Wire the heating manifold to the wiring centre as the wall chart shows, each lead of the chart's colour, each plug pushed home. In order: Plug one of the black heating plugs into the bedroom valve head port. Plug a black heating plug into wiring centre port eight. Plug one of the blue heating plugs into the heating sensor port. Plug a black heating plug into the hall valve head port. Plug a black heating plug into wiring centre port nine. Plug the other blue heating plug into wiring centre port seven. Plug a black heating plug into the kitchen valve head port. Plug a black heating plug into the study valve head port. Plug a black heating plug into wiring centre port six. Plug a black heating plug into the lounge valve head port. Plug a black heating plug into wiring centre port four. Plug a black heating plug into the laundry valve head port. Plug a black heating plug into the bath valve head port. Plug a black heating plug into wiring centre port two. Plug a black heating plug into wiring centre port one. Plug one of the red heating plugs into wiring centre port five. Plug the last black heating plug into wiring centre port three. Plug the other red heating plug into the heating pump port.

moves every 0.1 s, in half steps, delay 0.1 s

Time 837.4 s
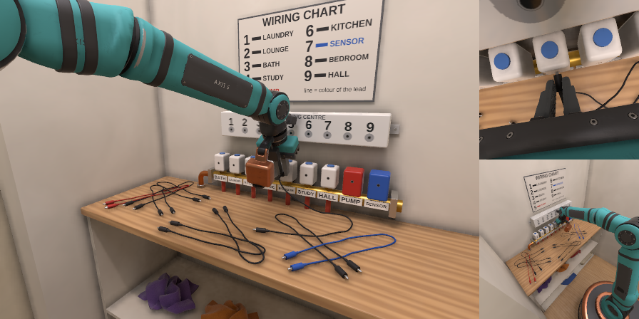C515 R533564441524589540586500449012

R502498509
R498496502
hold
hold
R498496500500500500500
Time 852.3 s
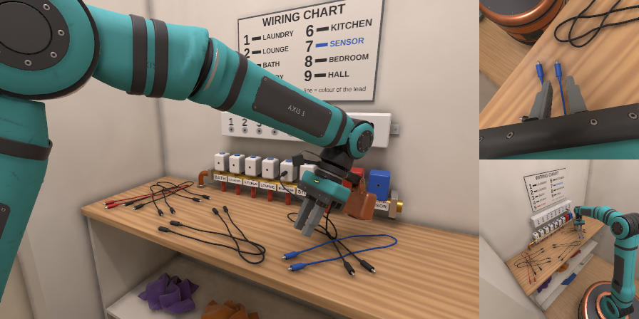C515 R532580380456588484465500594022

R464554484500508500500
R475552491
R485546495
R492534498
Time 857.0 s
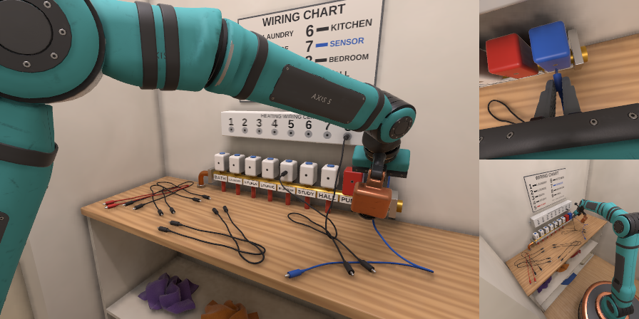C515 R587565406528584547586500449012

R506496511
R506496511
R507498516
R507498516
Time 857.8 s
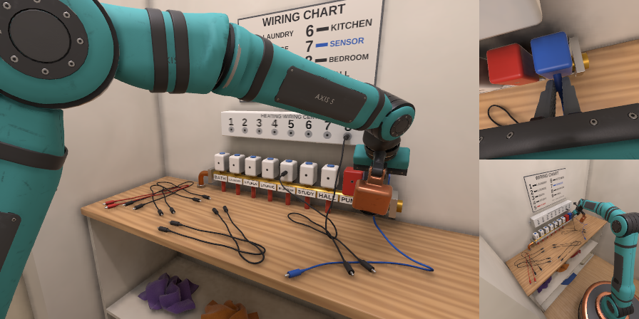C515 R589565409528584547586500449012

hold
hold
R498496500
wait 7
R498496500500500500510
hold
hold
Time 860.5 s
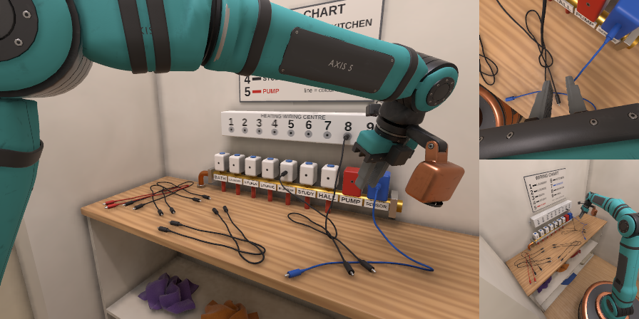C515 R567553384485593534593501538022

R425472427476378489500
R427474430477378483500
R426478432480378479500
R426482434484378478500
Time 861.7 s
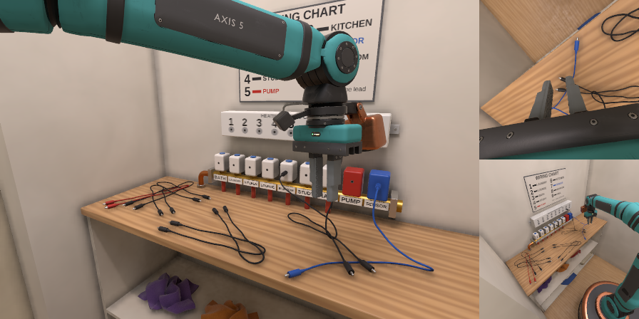C515 R537550358503600491436509576022

R517570518476390519500
R551588541457402528500
R578600559447414530500
R588600567444434525500
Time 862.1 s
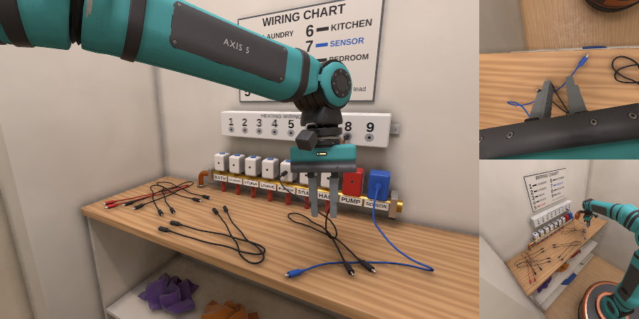C515 R540561361502598479404508528022

R584592566451450519500
R564574558465468511500
R546558546478482506500
R525536530
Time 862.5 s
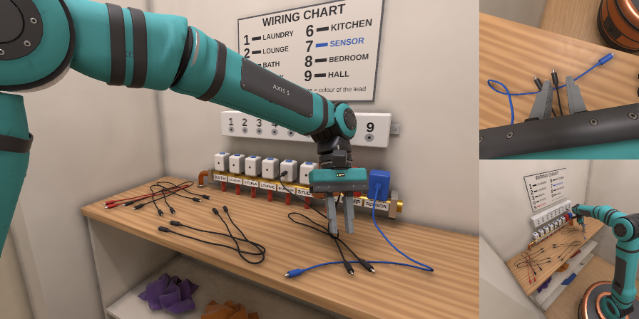C515 R552575370500590456400501501022

hold
hold
hold
R500498500500500500500
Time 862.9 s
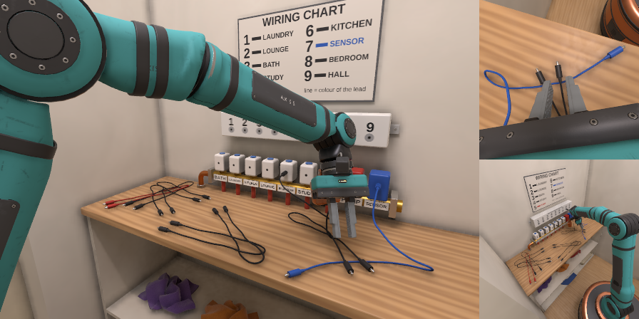C515 R555579373501588453400500499022

hold
hold
R499514484500504500500
R502532472500508500500
R501550464
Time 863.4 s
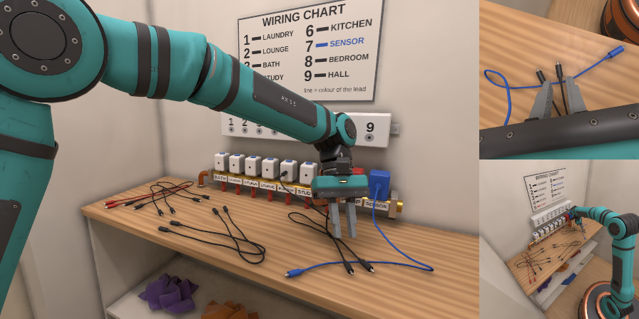C515 R555579373501588453400500499022

R501558465500508500500
R499554475
R497546487
R497534495
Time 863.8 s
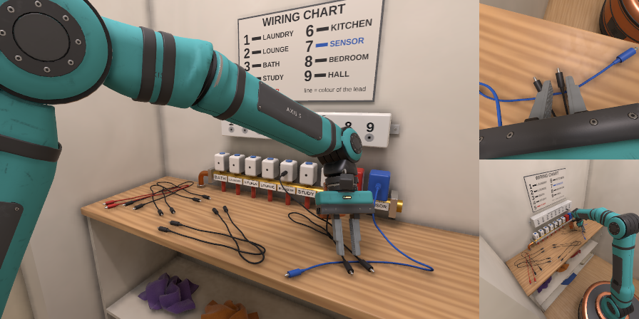C515 R555587368498588453400500503022

R498524498
R498512500
hold
hold
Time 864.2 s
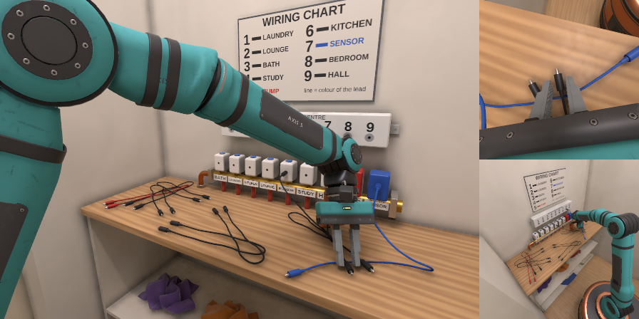C515 R555592367498588453400500503022

hold
hold
R498498498500500500478
hold
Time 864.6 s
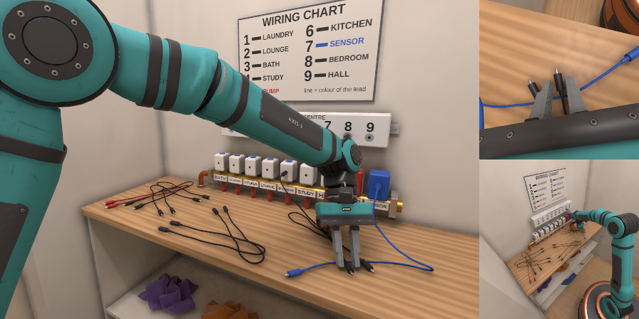C515 R555593367498588453400500503022

hold
hold
R495484497
R489462492504498499500
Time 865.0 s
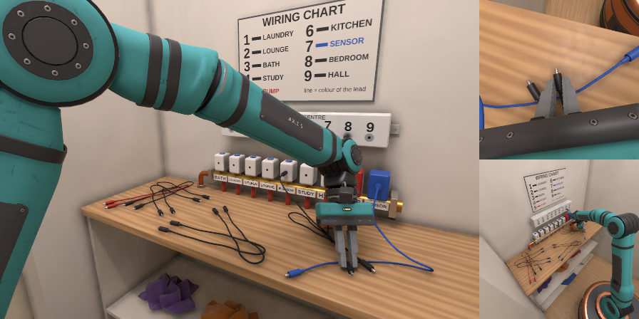C515 R555593367498588453400500503011

R471428484516498499500
R446394475535496501500
R421368467555506501500
R403354464570526498500
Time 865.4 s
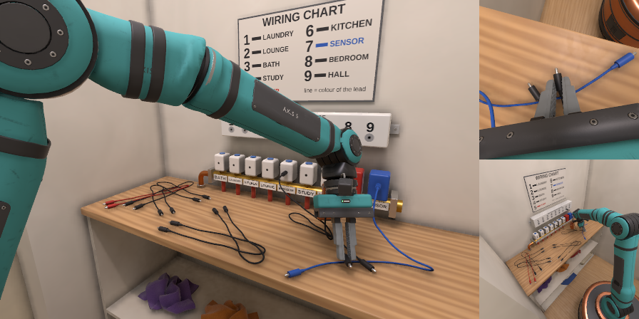C515 R554587366499590456400500503011

R400360471575554495500
R409374483567582491500
R428396502553602492500
R447422518534616495500
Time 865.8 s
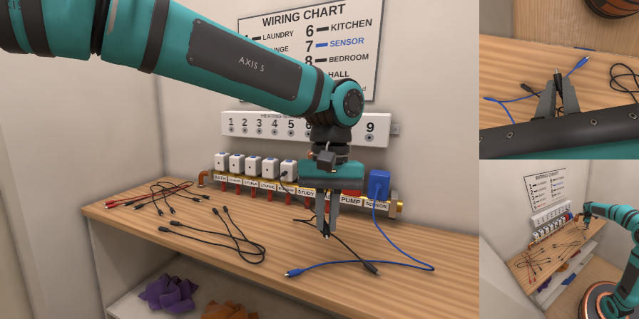C515 R538565361497600493402498522011

R467444530518622500500
R479464541507624506500
R492478547500624510500
R499486553497622514500
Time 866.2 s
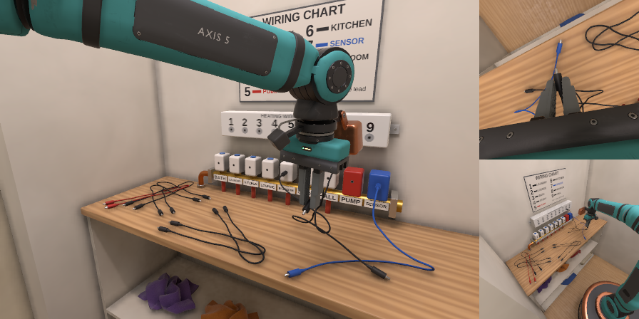C515 R532555365500600509433493574011

R505494556496622518500
R506498558498622522500
R510502559501622523500
R514502562505622524500
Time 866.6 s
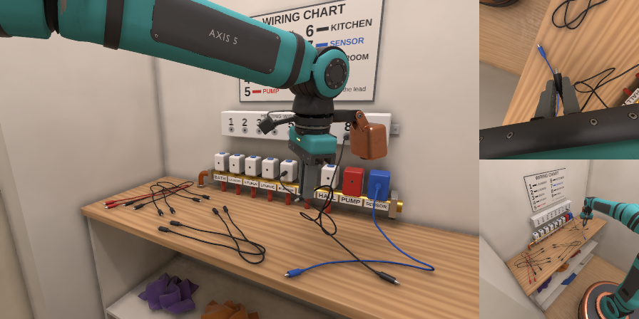C515 R533554373497600508491491599011

R517504567508622522500
R520504570512622523500
R526508573514622521500
R529508575516622520500
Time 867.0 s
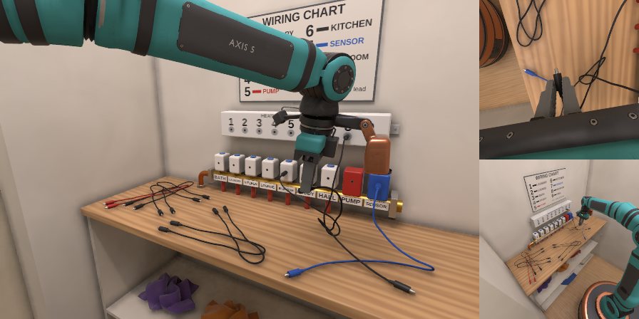C515 R535555383493599515553491584011

R536510581519622516500
R541514586521622517500
R550516592526622513500
R557520598529622510500
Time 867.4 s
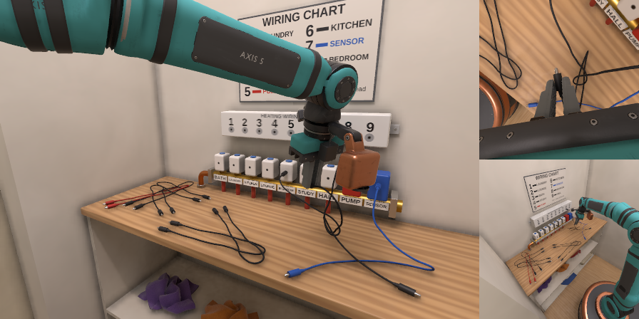C515 R541557395497596528593493535011

R565524603531616506500
R570530606530604504500
R566528597524584501500
R554526583518558500500
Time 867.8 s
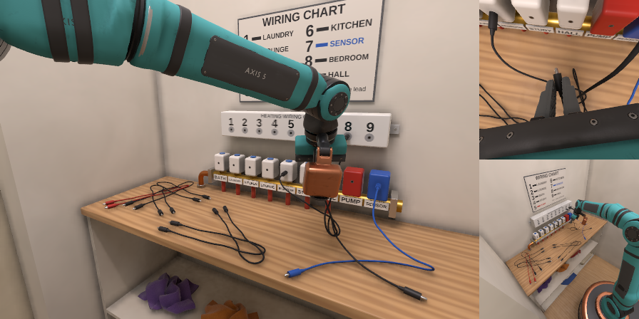C515 R550560410513591538596497474011

R539518559511534498500
R521508535
hold
hold
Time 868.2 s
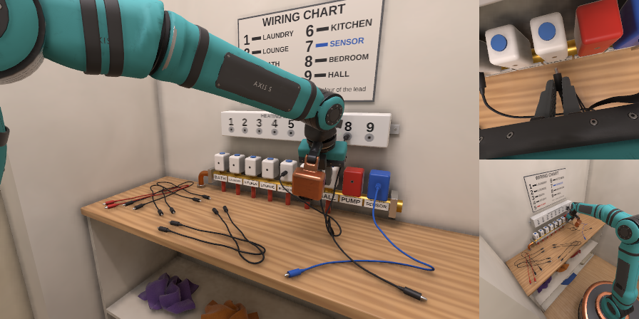C515 R558564420523588540587500450011

hold
hold
R500498502
R501498504
R504498509502502498500
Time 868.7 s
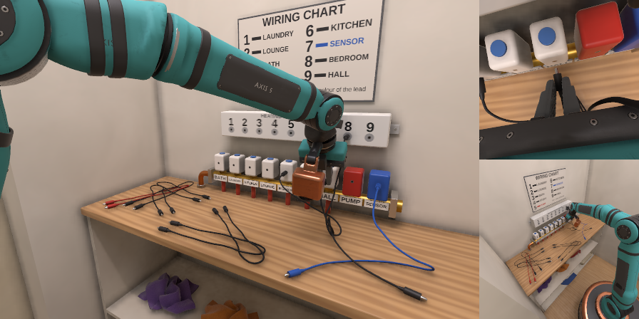C515 R559564421524588541586500449011

R506496511
R505496513
R505496513500500500500
R505496513
